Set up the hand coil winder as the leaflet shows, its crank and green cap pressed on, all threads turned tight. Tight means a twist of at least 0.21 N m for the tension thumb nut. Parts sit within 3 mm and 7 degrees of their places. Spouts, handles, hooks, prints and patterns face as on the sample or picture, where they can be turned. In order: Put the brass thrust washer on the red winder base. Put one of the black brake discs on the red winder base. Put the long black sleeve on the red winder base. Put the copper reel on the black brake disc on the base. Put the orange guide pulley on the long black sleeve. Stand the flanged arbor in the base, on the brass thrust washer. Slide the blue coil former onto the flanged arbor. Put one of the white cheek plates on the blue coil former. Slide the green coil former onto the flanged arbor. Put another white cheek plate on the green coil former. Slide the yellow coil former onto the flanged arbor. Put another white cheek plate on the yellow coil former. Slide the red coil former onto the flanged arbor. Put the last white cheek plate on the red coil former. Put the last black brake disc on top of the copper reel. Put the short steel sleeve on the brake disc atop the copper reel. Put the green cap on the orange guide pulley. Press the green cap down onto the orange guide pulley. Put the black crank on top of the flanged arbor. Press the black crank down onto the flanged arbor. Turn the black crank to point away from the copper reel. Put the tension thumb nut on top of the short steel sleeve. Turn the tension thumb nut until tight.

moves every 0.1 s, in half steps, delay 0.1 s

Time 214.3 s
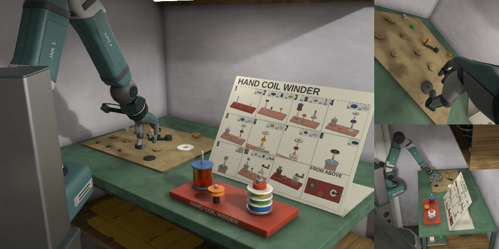C516 R468614565500600500553500585029t516516607i516577607m506544574e430487497

R502548499
R500540500
R500526500
R500512500
hold
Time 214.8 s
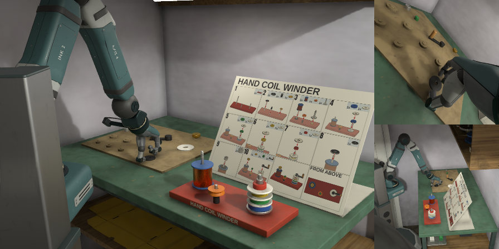C516 R468624565500600500553500585029t516516607i516577607m506544574e435492505

hold
Rt501505500i501495501
hold
hold
Rt500503500i500495500
Ri500495500
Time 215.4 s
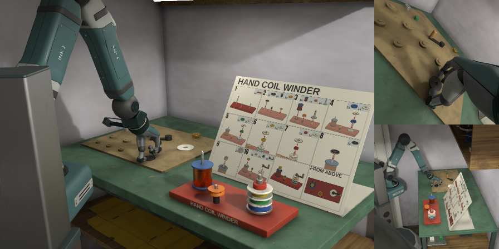C516 R468624565500600500553500585023t517520607i517573608m506544574e435492506

Rt500502500i500495500
Rt500499499i500499499
Rt500501499i501497499m500500498
Rt500502499m500500497
Rt500504499i500496499m500500497
Ri500496499m500500497
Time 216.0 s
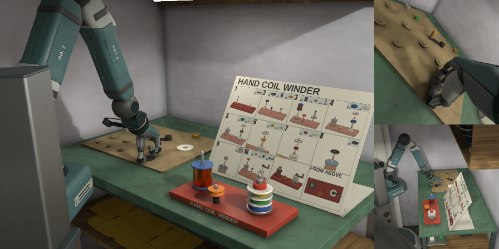C516 R468624565500600500553500585021t517521606i517570607m506544572e435492506

Rm500500497
Ri501495499m500500497
hold
Rm500500497
hold
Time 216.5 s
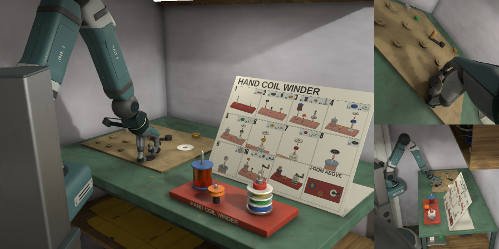C516 R468624565500600500553500585021t517522607i517571608m506544568e435492506

hold
R500494500m500500497
R500486500
R500478500
R499472503500500500500m500501499
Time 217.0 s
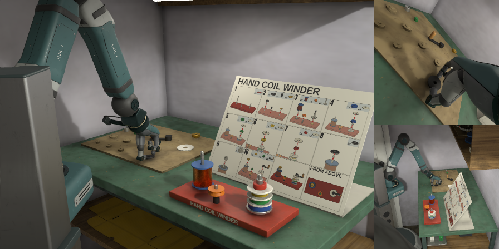C516 R468621565500600500553500585020t517522606i517570608m506544564e434491504

R490472508500496500500
R480476515500494500500
R465486529500488500500
R452494539500484500500
R445498544500484500500
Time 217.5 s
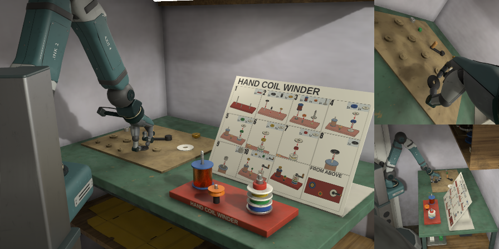C516 R463616570500600500547500588021t517522607i517570608m506545563e430489501

R443498545500482500500
R443496545500482500500
R443498545501484502500
R445498542501486502500
R451502536500486500500
